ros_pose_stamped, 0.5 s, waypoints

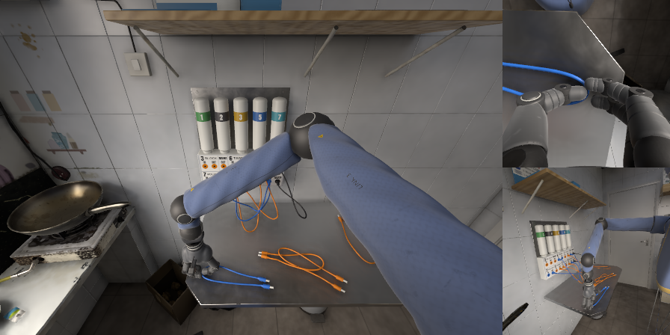R 547 266 9, 0 -1 -100, -10 100 -1, 1, tips 0 -10 158, 15 6 160, -15 19 159. Base. Head 7 31. Camera 147 12 772, 85 11 -52, 13 -99 0
pose: {position: {x: 0.5471, y: 0.2662, z: 0.0092}, orientation: {x: 0.049, y: -0.999, z: 0.006, w: 0.003}}
gripper: {position: 0.0006}
thumb: {thumb_x: 0.0000, thumb_y: -0.0104, thumb_z: 0.1576}
index: {index_x: 0.0152, index_y: 0.0064, index_z: 0.1603}
middle: {middle_x: -0.0152, middle_y: 0.0190, middle_z: 0.1588}
base: {forward: 0.0000, left: 0.0000, turn_left: 0.000}
head: {pan: 0.130, tilt: 0.537}

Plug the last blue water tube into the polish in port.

pose: {position: {x: 0.5483, y: 0.2684, z: 0.0006}, orientation: {x: 0.048, y: -0.999, z: 0.003, w: -0.001}}
gripper: {position: 0.0000}
thumb: {thumb_x: 0.0000, thumb_y: -0.0096, thumb_z: 0.1571}
index: {index_x: 0.0152, index_y: 0.0037, index_z: 0.1586}
middle: {middle_x: -0.0152, middle_y: 0.0189, middle_z: 0.1591}
base: {forward: 0.0002, left: 0.0001, turn_left: 0.000}
head: {pan: 0.129, tilt: 0.538}
